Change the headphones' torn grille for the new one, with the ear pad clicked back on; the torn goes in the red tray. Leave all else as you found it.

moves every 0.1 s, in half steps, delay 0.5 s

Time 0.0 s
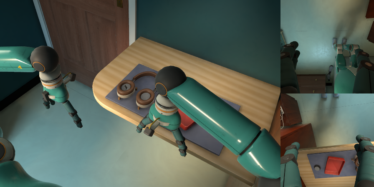C547 R519649343500600501419499559126t500425646i512574647m488574647e567604287 L437660374499600500581501441126t500575645i512426647m488426647e366617383

hold
B501502501
B504506503
B507512506
B511518509
B514524512
B517528514
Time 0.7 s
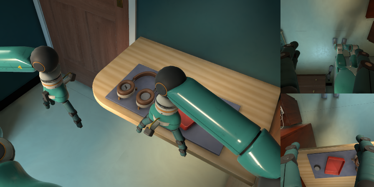C547 R518649343500600501419499559126t500425646i512574647m488574647e567604287 L437660374499600500581501441126t500575645i512426647m488426647e366617383

B519532515
B520534516
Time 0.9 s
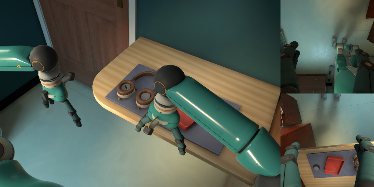C547 R517649345500600501419499558126t500425646i512574647m488574647e567604289 L436660375499600500581501442126t500575645i512426647m488426647e365617384

B520535517
B520535518
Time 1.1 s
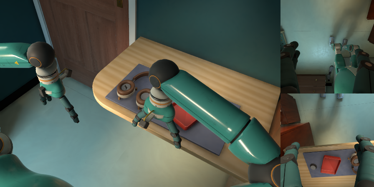C547 R514649351500600501418499557126t500425646i512574647m488574647e565604294 L432660380499600500582501443126t500575645i512426647m488426647e361617387

B520534517
B519532516
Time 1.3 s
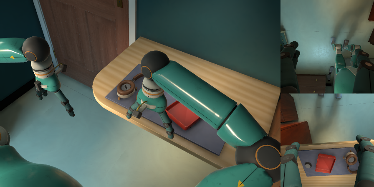C547 R509649360500600501417499555126t500425646i512574647m488574647e561604303 L427660387499600500583501445126t500575645i512426647m488426647e356617391

B517529514
B515525512
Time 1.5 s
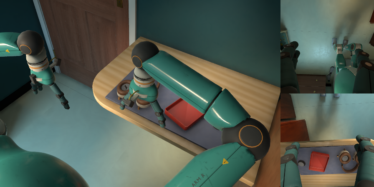C547 R503649370500600501415499553126t500425646i512574647m488574647e557604314 L420660395499600500585501447126t500575645i512426647m488426647e350617397

B512521510
B509515508
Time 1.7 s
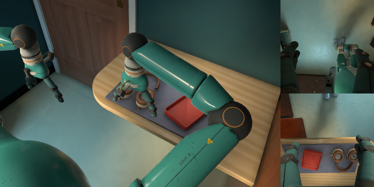C547 R497649379500600501414499551126t500425646i512574647m488574647e552604325 L413660402499600500586501449126t500575645i512426647m488426647e342617403

B506509505
hold
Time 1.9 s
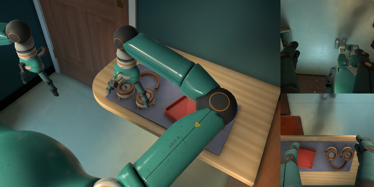C547 R491649388500600501413499549126t500425646i512574647m488574647e547604336 L406660409499600500587501451126t500575645i512426647m488426647e336617408

hold
hold
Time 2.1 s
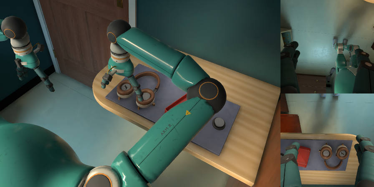C547 R486649395500600501412499547126t500425646i512574647m488574647e543604344 L401660414499600500588500453126t500575645i512426647m488426647e330617412

hold
hold
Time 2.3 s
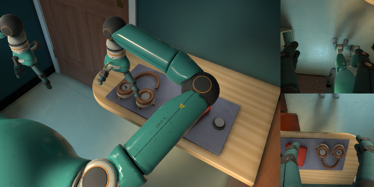C547 R483649398500600501411499546126t500425646i512574647m488574647e540604349 L398660417499600500589500454126t500575645i512426647m488426647e327617414

R510504505t500505500i500495500m500495500 L521498511500494500500t500495500i500505500m500505500
R521508509t500512500i500488500m500488500 L545496521500486500500
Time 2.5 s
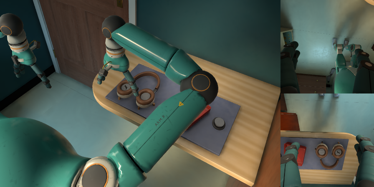C547 R483649399500600501411499546126t500425646i512574647m488574647e540604351 L398660417499600500589500454126t500575645i512426647m488426647e326617415

R535514516500502500500 L568496532500476500500t500495500i500505500m500505500
R545518521t500510499i500490499m500490499 L583496544500468500500t500497501i500502501m500502501
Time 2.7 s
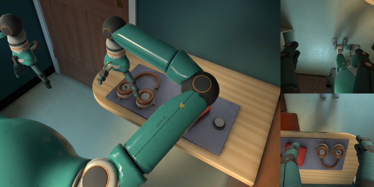C547 R483649398499600501411499546126t500425646i512574647m488574647e540604350 L399660417499600500589501454126t500575645i512426647m488426647e326617415

R551520523500502500500t500507500i500489500m500489500 L593494546500460500500t500489503i500508502m500508502e597512554
R555520524t500506500i500489500m500489500 L593494546500454500500t500498501i500502501m500502501e592490538
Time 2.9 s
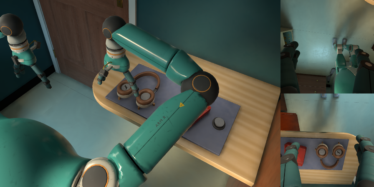C547 R483649399500600501411499546126t500425646i512574647m488574647e540604350 L399660417499600500589501454126t500575645i512426647m488426647e326617415

R557522524500502500500t500505500i500489500m500489500 L591494544502450500500t500493501i500506501m500506501e586484528
R554524526500504500500t500506500i500496500m500496500 L589496542502448498500t500505498i500496499m500496499e583480519
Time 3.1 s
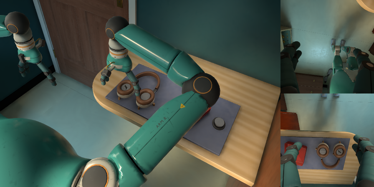C547 R486650400499600501411499546115t500433646i512565647m488565647e541605350 L405659420499600500592501460123t500571646i512431647m488431647e331619420

R552528527t500507500i500496500m500496500 L590500540500448498500t500505498i500496498m500496498e577480513
R548526529500504498500t500502500i500499500m500499500 L588502538500448498500
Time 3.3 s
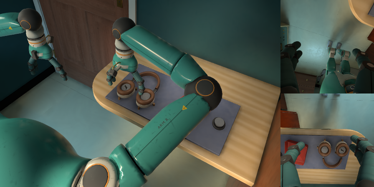C547 R491652403499600501412499547104t500439646i512560647m488560647e542607349 L414659425499600499596501473120t500569646i512432647m488432647e341622427

R542528527t500505501i500491500m500491500 L584508532502450500500i500498499m500498499
R536526524500502500500t500501500i500499500m500499500 L584512528502452498500
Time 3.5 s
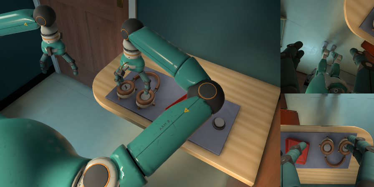C547 R497654405499600501412499548093t500442646i512553647m488553647e544609348 L425658431499600499600501491112t500564648i512435648m488435648e352621432

R532528524500502500500t500504500i500497500m500497500 L583518523502454498500
R529528524i500503500m500503500 L581522517502456498500
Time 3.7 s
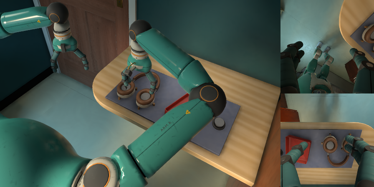C547 R503657408499600500413499549087t500445646i512549647m488549647e545611347 L434658435499600499599501511113t500565647i512435648m488435648e361620434

R523528524500502498500i500502500m500502500 L575526511500460498500
R517528521 L572530509500462498500
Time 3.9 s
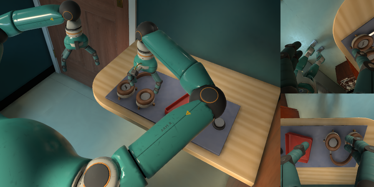C547 R509660411500600500414500550084t500448646i512548647m488548647e546613347 L444658439499600499595501530119t500569646i512432647m488432647e370618435

R511528521e493508514 L570534503502466500500
R505530520500502500500e493506510 L570540497502468500500
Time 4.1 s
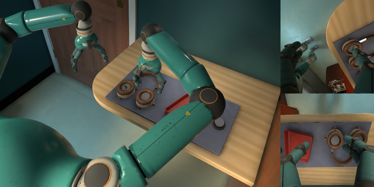C547 R512663414499600500414499551078t500450646i512545647m488545647e546615348 L453660442499600499588501547120t500569646i512432647m488432647e379618436

R499534522 L571548491500470498500
R495536522 L569554488500474498500
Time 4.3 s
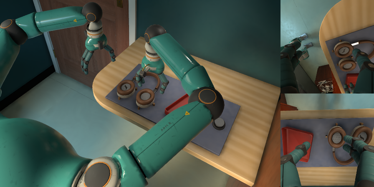C547 R515666417500600500414500552078t500451646i512546647m488546647e546617349 L462663444500600499579501561120t500569646i512432647m488432647e388619436

R493530518 L559548488500484498500
R495520514 L543534491
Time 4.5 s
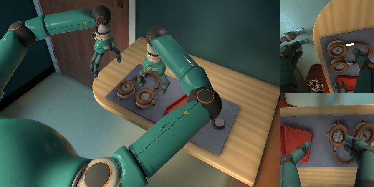C547 R517669419500600500415500552078t500452646i512547647m488547647e546619350 L470666445500600499570501571120t500569646i512432647m488432647e395620435

R498510506 L520516495
L506504498502500500500
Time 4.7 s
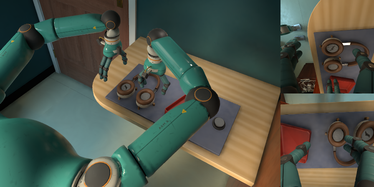C547 R517673422500600499415500553078t500452646i512547647m488547647e545619352 L477671444499600500561501579120t500569646i512432647m488432647e403622433

hold
R500500500
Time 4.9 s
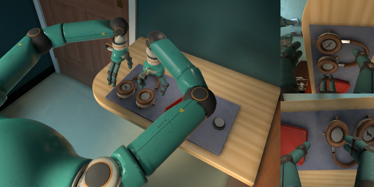C547 R517677424500600499415500553078t500452646i512547647m488547647e544621354 L485677443500600499554501584120t500569646i512432647m488432647e410625431

L500500500
hold
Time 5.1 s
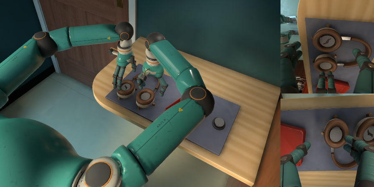C547 R516679425500600499415500553078t500452646i512547647m488547647e543623355 L489680442500600499553501585120t500569646i512432647m488432647e415627429

R496506500 L498506500t500494500i500505500m500505500
R492518499 L496518502
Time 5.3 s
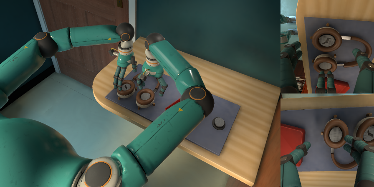C547 R516679425500600499415500553078t500452646i512547647m488547647e543623355 L489680442500600500553500585120t500569646i512432647m488432647e416627429

R490528499502502500500 L496532506498502500500i500505500m500505500
R492532501 L496546506498504500500t500498500i500505500m500505500
R496530500 L496546504t500499500i500505500m500505500
R498522500 L498538502t500498500i500505500m500505500
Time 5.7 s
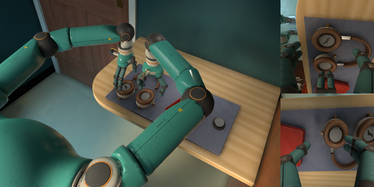C547 R516679425500600500415500553078t500452646i512547647m488547647e543623355 L489680442500600500553500585120t500569646i512432647m488432647e416627429

R500516500 L498528500t500497500i500505500m500505500
R500516500 L500522500t500497500i500505500m500505500
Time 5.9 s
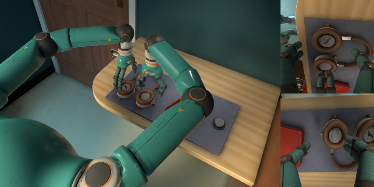C547 R515680425500600499415500553078t500452646i512547647m488547647e543624356 L489682442500600500553500585112t500565646i512436647m488436647e415628429

R502518500 L500516502t500497500i500505500m500505500
R502520500 Lt500497500i500505500m500505500
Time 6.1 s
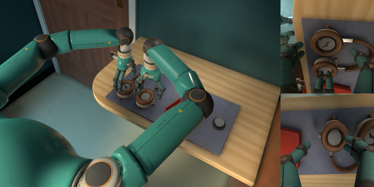C547 R514684425500600500416500554078t500452646i512547647m488547647e543625356 L488687442500600499554501584108t500563646i512438647m488438647e415631429

R502522498 Lt500496500i500505500m500505500
R502524498 Lt500496500i500505500m500501500
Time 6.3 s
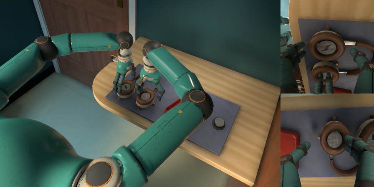C547 R514686425500600500416500554078t500452646i512547647m488547647e543627356 L488691443500600499554501584104t500562646i512441647m488441647e414633430

R502526498i500502501m500502501 Lt500496500i500500501
R502528498 L502500502t500501500i500501500m500501500
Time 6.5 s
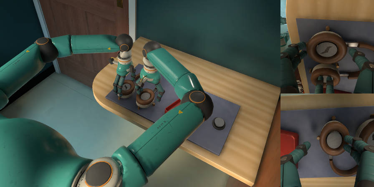C547 R514687425499600501416499553078t500452646i512546646m488546647e544627355 L488693442500600499554500584099t500560646i512444647m488444647e414634430

Ri500503501m500503501 Lt500488500i500511500m500512500
Lt500474499i500522499m500522500
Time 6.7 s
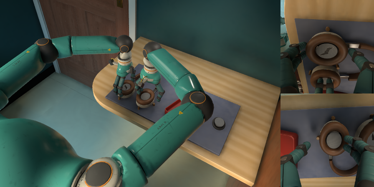C547 R514687425498600502415498553077t500452646i512546646m488546646e544627355 L487694442500600499554501584095t500559646i512446647m488446646e414635430

Lt500464496i500529498m500529498
Rm500504501
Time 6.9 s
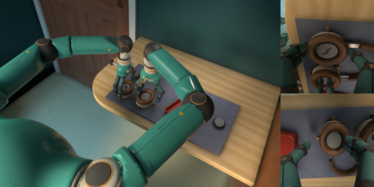C547 R514687425498600503416497553077t500452646i512546646m488546646e544628355 L487694442500600499555501584092t500556646i512448646m488447646e414635430

Ri500504501 L502498502t500463495i500530497m500529497
L502494504
